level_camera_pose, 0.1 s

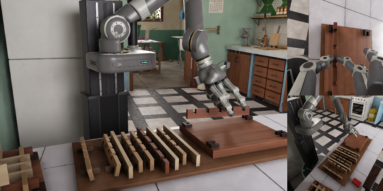R 310 309 992, 42 90 -9, 26 -21 -94, 5, tips 0 -15 174, 30 94 176, 0 13 177, -30 94 176. Base. Camera 415, 0 26 97, 100 0 0
R578577498542590491526479406005t500500500i500500500m500500500r500500500 B500500500

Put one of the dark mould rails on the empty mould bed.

R578578498542590491527479406000t500526485m500459474
